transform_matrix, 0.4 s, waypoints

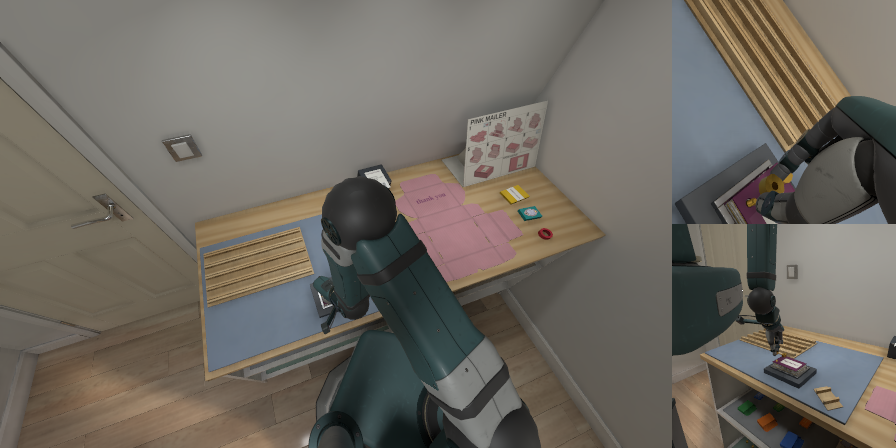R 227 352 100, 2 -2 -100, 43 90 -1, 4, tips 15 34 124, 16 62 126, 7 44 63. Base. Head 26 57. Camera 3 203 955, 48 24 -84, 44 -90 0
matrix: -0.901 0.434 0.017 0.227 0.434 0.901 -0.015 0.352 -0.022 -0.007 -1.000 0.100; gripper: 0.004; thumb: 0.015 0.034 0.124; index: 0.016 0.062 0.126; middle: 0.007 0.044 0.063
base: 0.000 0.000 0.000
head: 0.456 1.001

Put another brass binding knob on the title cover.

matrix: -0.898 0.439 0.025 0.231 0.439 0.898 -0.014 0.351 -0.028 -0.001 -1.000 0.097; gripper: 0.000; thumb: 0.017 0.047 0.120; index: 0.018 0.048 0.122; middle: 0.007 0.045 0.062
head: 0.454 1.000
